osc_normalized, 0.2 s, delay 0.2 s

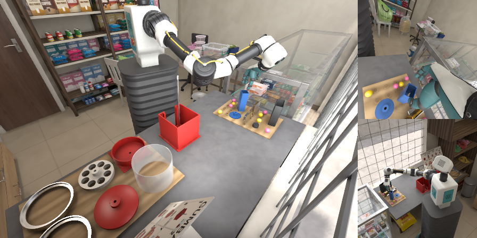R 404 -444 178, -15 8 -98, 48 88 0, 57, tips 15 11 124, 24 83 125, 7 83 125, -10 40 66, -21 39 60. Base. Camera -279 -1043 584, 32 73 -61, 91 -42 -3

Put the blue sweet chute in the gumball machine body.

[0.005, -0.001, -0.123, 0.000, 0.000, 0.000, -0.19, 0.000, 0.000, 0.000, 0.000, 0.000, 0.000, 0.000, 0.000, 0.000, 0.000, 0.000, 0.000, 0.000, 0.000, 0.000, 0.000, 0.000, 0.000]
